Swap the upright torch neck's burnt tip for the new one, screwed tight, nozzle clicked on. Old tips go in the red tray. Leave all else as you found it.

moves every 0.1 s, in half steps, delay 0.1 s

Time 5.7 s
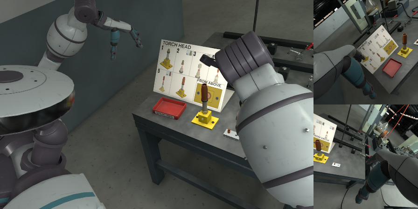C540 R549616368500600500580500559119t521486652i530630654m506630655e547610250 L445621494500600500419500441119t521514652i530370654m506370654e335638488

hold
Li499500500m500502500
Li497500500m500524498
Li494500500m500554482
Li493500499m502565454
Lm503545449
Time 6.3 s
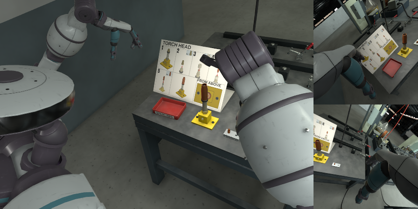C540 R549616368500600500580500559119t521486652i530630654m506630655e547610250 L445621494500600500419500441094t521514652i524372654m506427632e335638488

Lm502518466
hold
Lm500502492
Li500501500m500501494
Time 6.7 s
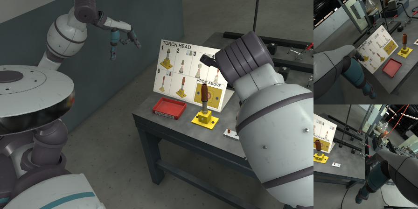C540 R549616368500600500580500559119t521486652i530630654m506630655e547610250 L445621494500600500419500441083t521514652i522374654m508445597e335638488

R499502507t500503501i500497501m500496500 L504502499500502500500t500497501i500504501
R496504516500498500500t500507501i500493501m500493500 L510506498500506500500t500493501i500506500e497492500
R491510536500494500500t500510501i500490501m500490500 L523512497500512500500t500490501i499506499e496486501
R485514555500490500500t500510500i500490500m500490500 L535520495500520500500t500490501i500507499e506494503
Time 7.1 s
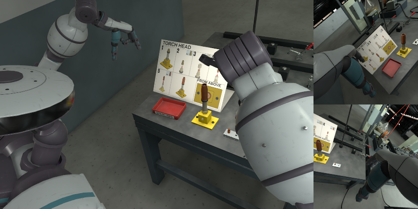C540 R548617371500600500580500561108t521494653i530621655m506623654e548610253 L447622494500600500417500444071t522506653i522384655m508446593e335637489

R480520581500486500500t500510500i500491500m500490500 L548528491500528500500t500490500i500508499
R478524598500484500500t500510500i500491500m500490500 L559534491499536499500t500490500i500509500
R475530607500484500500t500511500i500490500m500489500 L566538489499538499500t500490500i500510500
R474528608501484499500t500511500i500490500m500489500 L568538488499540499500t500490500i500510500
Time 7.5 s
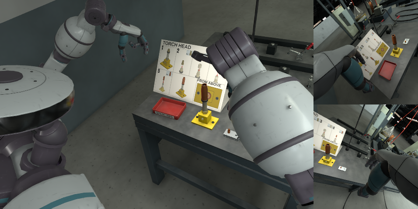C540 R544621389500600499573501568082t521507653i530609655m506609654e553612269 L458628492500600500407499464053t522494653i522395655m508446593e343642490

R471528608501482499500t500511500i500490500m500489500 L566536486501540499500t500490500i500510500
R471526608503482500500t500510500i500490500m500489500 L566534486501540499500t500490500i500510500
R471528608501482501500t500510500i500489500m500489500 L566536486499538499500t500490500i501511500
R474528608503482500500t500509500i500489500m500490500e502508590 L568538488499538499500t500490500i501511500
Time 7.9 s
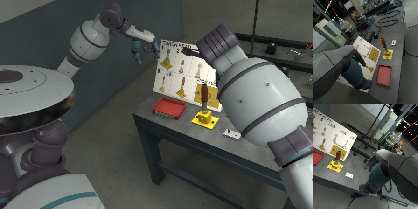C540 R538627410499600499564501577055t521520653i530595655m506595655e555614289 L472635489499600500400499491033t522481654i522408655m508446593e356649491

R474528608501482499500t500508500i500494500m500495500 L566538489499538499500t500490500i501511500
R474528608501482499500t500502500i500497500m500497500 L566538489501538499500t500490500i500505500
R472526607503482500500t500498500i500499500m500499500 L561534489501536499500t500490500i500504500
R472528607503482500500t500503499i500496499m500497499 L554530488500532500500t500496499i501507499m500500499
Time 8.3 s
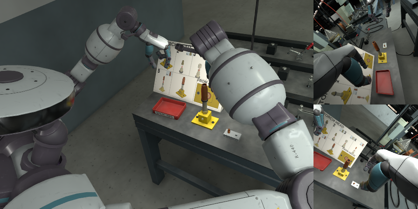C540 R533632432500600499554501584043t521525653i530589655m506589655e554616308 L485643487500600500402500518016t522469654i523418655m508446593e370655490

R473526605503482500500t500501500i500499500m500499500 L541520492500524500500t501485496i503519495m500500497
R475526601503482500500t500503500i500499500 L527514495499516499500t500498500i500499500m500499500
R477530584503484500500t500501500i500502500 L514508497500508497500t500496500i500501500m500499500
R483538564i500501500 Lt499504502i498490503m500500502
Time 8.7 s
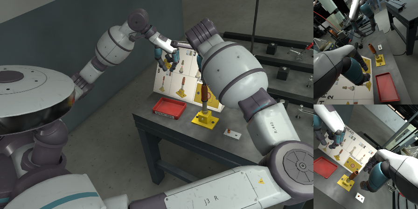C540 R528638452499600499543501590040t522528653i530587655m506588654e550618324 L491646485500600500405500530006t522462653i524425654m508445592e377657489

R491540538 Li499495501
R497536517 L499498499500500500500
R501522504501500499500 Lt500501500
L500500500
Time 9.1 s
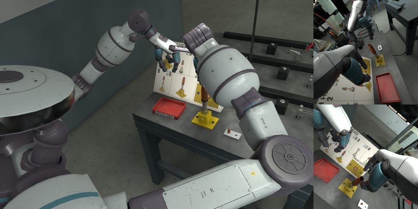C540 R526645457500600499542501591040t522528653i530588655m506588654e549622328 L491646485500600500405500531011t521464654i523420655m508446593e377657489

hold
hold
hold
R501512499t500501500i500499500m500499500
R501526499t500503500i500497500
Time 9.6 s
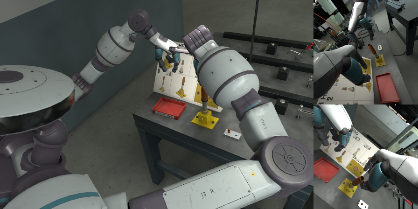C540 R526645457500600500542500591039t522528653i530588655m506588654e549622328 L491646485500600500405500530011t521464653i523420655m508446593e376657489

R501546499t500500501i500499500
R501558499
R500566500t500499500
R500562500
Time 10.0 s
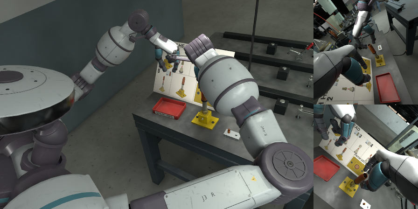C540 R527656457500600499542501591038t522529654i530587655m506587654e549628326 L491646485500600500405500530011t521464653i523420655m508446593e376657489

R500548500
R500536500
R500518500
hold
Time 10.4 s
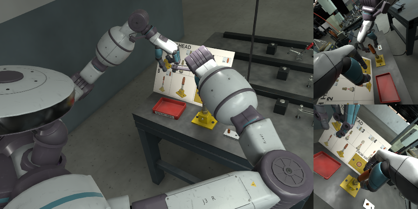C540 R527664457500600499542501591038t522529653i530587655m506587654e549632325 L491646485500600500405500530011t521464653i523420655m508446593e376657489

R500500500
Rt500502500i500498500m500498500
Rt500505500i500494500m500495500
Rm500495500
Rt500504500i500494500m500495500
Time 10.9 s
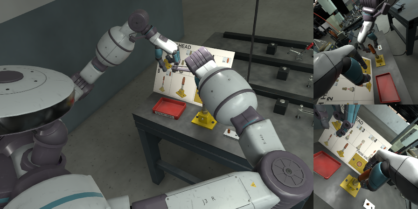C540 R527664457500600500542500591030t522533653i530583655m506583654e549632325 L491646485500600500405500530011t521464653i523420655m508446593e376657489

Rt500504500i500499500m500495500
Rt500504500m500495500
Rt500504500m500495500
Rt499499500m500495500
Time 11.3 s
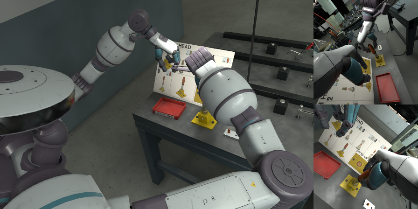C540 R527664457500600500542500591023t522537653i530583655m506577655e549632325 L491646485500600500405500530011t521464653i523420655m508446593e377657489

Rt500505499i500494499m500498499
Rt501519494i500485496m500495497
Rt503530490i500479493m500491496
Rt503531488i499478492m500491496
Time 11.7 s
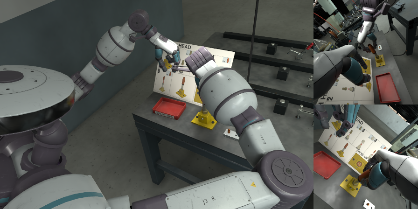C540 R527664457500600500542500591019t521539653i530581655m506574654e549632325 L491646485500600500405500530011t521464653i523420655m508446593e377657489

Rt503528490i499479493
Rt503523492i499482494m501494497
Rm501494498
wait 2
R500496500
R500490500
R500486500
R500480500t503527490i499480493m501493497
R500476500t504531488i499477492m501492496
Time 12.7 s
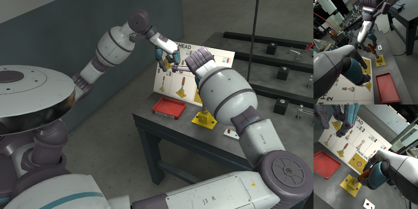C540 R527664457500600499542501591018t522539653i530581655m506574654e549631325 L491646485500600500405500530011t521464653i523420655m508446593e377657489

R499474499t504534487i499475491m501490496
hold
hold
hold
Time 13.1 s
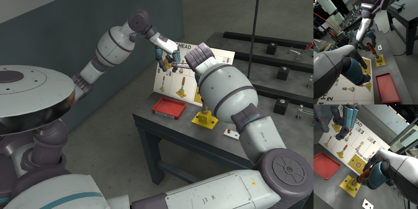C540 R526660457500600500542500591017t521539653i531580655m506574654e549630325 L491646485500600500405500530011t521464653i523420655m508446593e376657489

hold
hold
R500488500t504527490i498479493m500493497
R500476500t503522492i498482494m500495497
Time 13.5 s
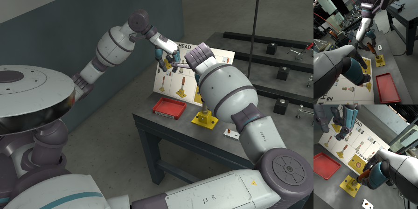C540 R527660457500600500542500591017t521539653i531580655m506574654e549630326 L491646485500600500405500530011t521464653i523420655m508446593e377657489

R499452501t503519494i499485495m500496498
R497434500t502517495i499486496m501497499
R500408497t502515495i499487496
R503400489t502514496i499488497m500497499
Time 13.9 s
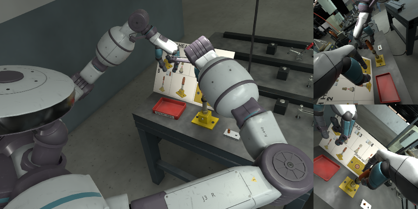C540 R527650457500600500542500591019t522539653i530581655m506574654e549623327 L491646485500600500405500530011t521464653i523420655m508446593e377657489

R512418459t502513497m500498499 L507500493
R521448426i499489497 L518500484
R529478401500502500500t502512497 L539500468
R531492391 L559500454
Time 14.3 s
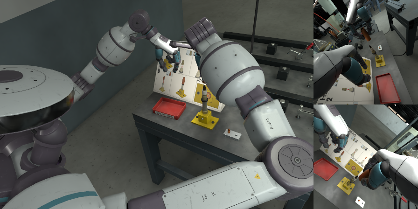C540 R529636447500600500542500591019t522538653i530581655m506574654e552617317 L493646484500600500405500530011t521464653i523420655m508446593e380658489

R532500389 L575502442
R531502391499502501500t501512497i500490497 L585504432
R531500391 L589504428
R529500389499502501500 L589504428
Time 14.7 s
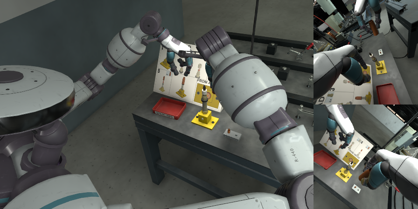C540 R535635425500600500544499590019t522538653i530581655m506574654e555619295 L509647472500600500405500530011t521464653i523420655m508446593e396659486

R531500388499502501500 L581502436
R531500391 L567502445
R531500391499502501500 L547502462
R529500392 L529502475
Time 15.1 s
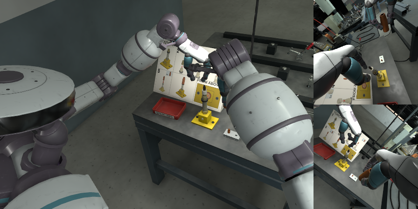C540 R541635403500600501544499590019t522538653i530581655m506574654e553621272 L524647459500600500405500531011t521464653i523420655m508446593e410659482

R529500392499502501500 L513500490
R528500393499502501500
R525500405
R521500420499502499500 L500500500
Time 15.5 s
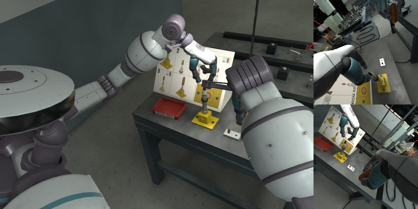C540 R547636382500600501546500589019t522538653i530581655m506574654e547622250 L526647457500600500405500530011t521464653i523420655m508446593e412659482

R515500445t501511497m500499500e476490444
R511500466
R505498486499500501500
R501500496
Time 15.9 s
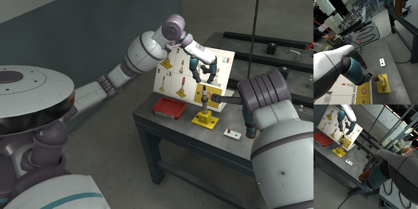C540 R550636372501600500546499589020t521538653i530581655m506575654e544621241 L526647457500600500405500530011t521464653i523420655m508446593e412659482

hold
hold
hold
R500498500 L500508500t500498500i500501500
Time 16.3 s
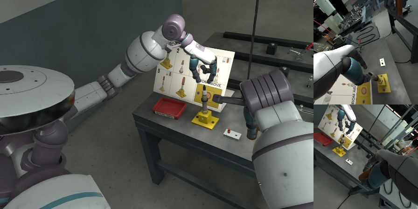C540 R550636372500600500546500589019t521538653i530581655m506575654e544621241 L526647457500600500405500530011t521464653i523420655m508446593e412659482

L501516501t501495499i501504499m500500498
L503526503500506500500t500498500i500501500m500500499
L503528503500512500500t500499500
L501530501500518500500t500496499i500503499m500500499
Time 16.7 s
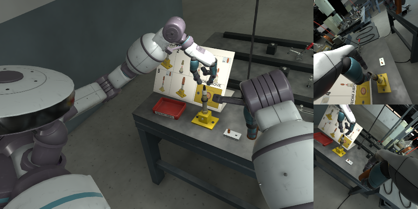C540 R550636372500600500546500589019t521538653i530581655m506575654e544620241 L527652458500600500406500534007t522461653i523422655m508446592e411661481

L500528500500520500500t500501500i500499500m500500501
L500520500500516500500t500497499i500503499m501500500
L499514499500510500500t500493499i501506499m500500497
Lt501490497i502510497
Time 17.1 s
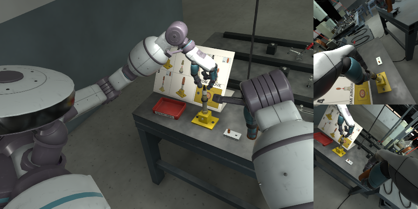C540 R550636372500600500546500589019t521538653i530581655m506575654e544620241 L527656458500600500410500544001t522457652i524425654m509446591e411663480

L500502500500502500500i501507498m500500496
L500500500t500507502i499494502m500500503
Lt499509503i498493503m500500503
Lt499509502i499493502
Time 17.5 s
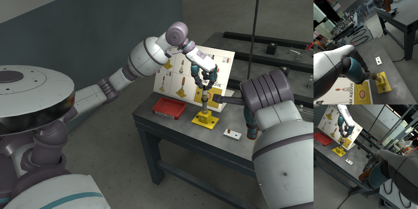C540 R550636372500600500546500589019t521538653i530581655m506575654e544620241 L527656458500600500411500545005t522460653i523423655m509446591e411663480

Lt500502500i500499500m500500502
Li500502499
L501500499t500493500i500506500
Lt500494500i501505500
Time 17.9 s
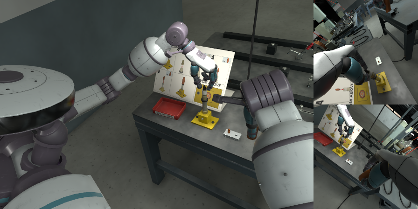C540 R550636372500600500546500589019t521538653i530581655m506575654e544620241 L527656458500600500411500545006t521461653i524424655m509446593e411663480

Lt500495500i501505500
Lt500495500i501506500
Lt500495500
Lt500495498i500506498
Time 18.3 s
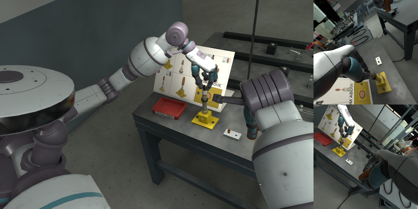C540 R550636372500600500546500589019t521538653i530581655m506575654e544620241 L527656457500600500411500545000t521456654i524429656m509446593e411663480

Lt502484494i503517493m500500497
Lt503473488i505527487m500501496
L499500501500494500500t504470487i506529486m500501496
L497498500500482500500t504470487i505529486m500500496
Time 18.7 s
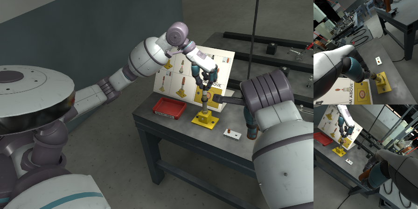C540 R550636372500600500546500589019t521538653i530581655m506575654e544620241 L527656458500600500410500544000t522454653i525430655m509447589e411663480

L499498499500468500500m500500496
L500498500500456500500m500500496
Rt503512497 L499498501500446500500m500500496
L499498501500436500500
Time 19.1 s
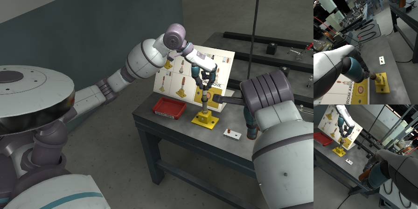C540 R550636371500600500546500589019t522538653i530581655m506575654e544620241 L527656457500600500402500517000t518453652i524431654m509446584e408664480

L499498501501428501500t508470488m500500496
L499498501501424501500
L499498501503420500500
L499498501503416500500t510470488m500499498e535494489
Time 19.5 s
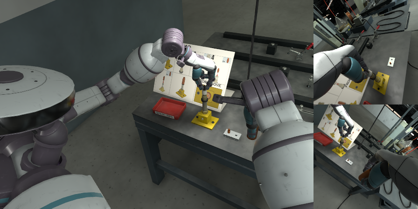C540 R550636371500600500546500589019t522538653i530581655m506575654e544620241 L527656457500600499406500467000t518454653i524431654m509446580e411665479

L499498499501414501500e545484488
L499498499501414501500e544450504
L500498497501420501500e540426513
L500498497501434501500e530416521
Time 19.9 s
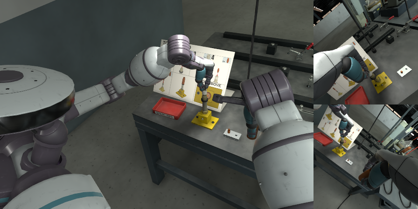C540 R550636372500600500546500589019t522538653i530581655m506575654e544621241 L527656457501600499440500420000t520454653i524431654m509445579e418657480

L500498497501446501500e520394525
Rt501512497 L500498497501454501500t505481493i503518493m500499500e510372530
L501498499499460501500t501497499i500503499m500499500e510370524
L500498500499468501500t500501500i500499500m500501500e510402513
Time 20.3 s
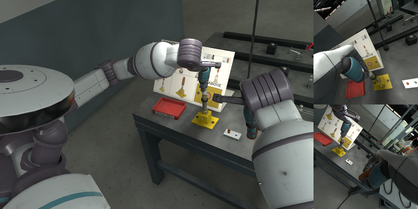C540 R550635372500600500546500589019t522538653i530581655m506575654e544620241 L527656457500600501470501404000t520454653i524429655m509444579e421635485

L500498500499482501500m500501500
Lt501501500
Li500500499
Lt501504500i499497500
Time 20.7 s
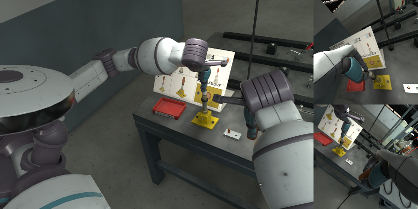C540 R550636372500600500546500589019t522538653i530581655m506575654e544620241 L526656457500600500478500402000t519456653i524428655m509445579e422629485

Lt502506500i499495500m500502504
Lt501505500i499495500m500501509
L500500500500502500500t501502500i500498500m500499507e497492503
L500500500500510500500m500500504e486480509
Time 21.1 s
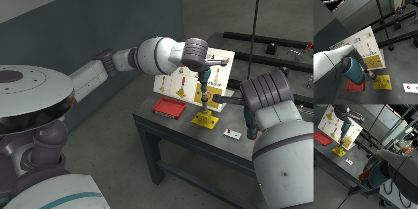C540 R550636371500600500546500589019t522538653i530581655m506575654e544620241 L527656457500600500478500403007t521462653i523423655m509446586e422628485

L499498499500524500500m500500503e472478515
L497498500499552499500t500499500m500500503
L499500501499580499500m500500503e419498532
L497500506499600499500m500500503
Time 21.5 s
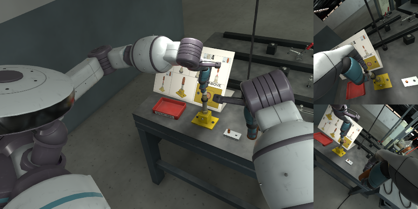C540 R550636371500600500546500589019t522538653i530581655m506575654e544620241 L527656457499600500448500415006t521461653i524423655m509446590e413625489

L499500504499606499500m500500503e400506531
L500500503497606497500m500499502
L501498501497602497500
L501498501497596497500e452512509
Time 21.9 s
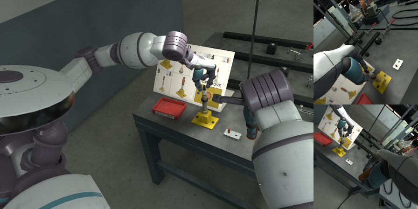C540 R550635372500600500546500589019t522538653i530581655m506575654e544620241 L526656457498600501405499470006t521461653i524423655m509446593e398627493

L501498504497592497500
L501500504496590499500
L501502501496590499500
L503500500496588499500
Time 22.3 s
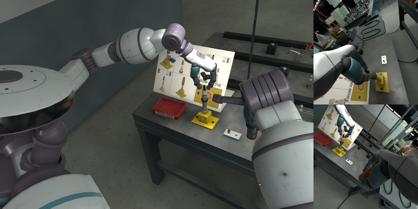C540 R550635372500600500546500589019t522538653i530581655m506575654e544620241 L527656458500600501405499532006t521461653i524423655m509446593e396629493

L503500500497570500500e534512491
L503500500497546500500
L500498500500524500500
hold
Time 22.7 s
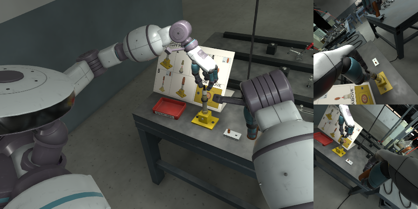C540 R550636372500600500546500589019t522538653i530581655m506575654e544620241 L527656458500600500423500563006t521461653i524423655m509446593e401631492

hold
hold
L500502500499510501500
L500500500499524501500t500499500i500501500
L500500500500538500500t500496500i500504500
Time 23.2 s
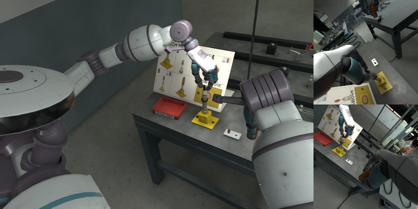C540 R550635372500600500546500589019t522538653i530581655m506575654e544620241 L527656458500600500426500567006t521461653i524423655m509446593e403632491

L500500500500544500500
L501502499500542500500t500496500i500504500e539500488
L501500499500534500500t500496500i501504500
L501500499500520500500i500499500
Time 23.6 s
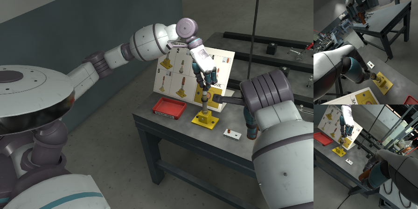C540 R550636372500600500546500589019t522538653i530581655m506575654e544620241 L527656457501600500448500585000t521456653i524427655m509446593e410632489

L500498500501504501500t500498499i500503499
L500500500500480503500t501491497i502510497m500500497
L500500500500456500500t502485495i503517494m500501496
L496500501500432500500t502483494i503517494m500501496e435490521
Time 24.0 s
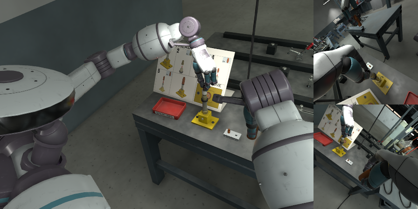C540 R550636372500600500546500589019t522538653i530581655m506575654e544620241 L527656457500600500445500584000t522455653i525430655m509446591e408632490

L496498501500416500500t502482494m500500496
L496498501500410500500t503483494m500500496
L497498500500410497500i502517494m500500496
L497498500500410497500m500500496
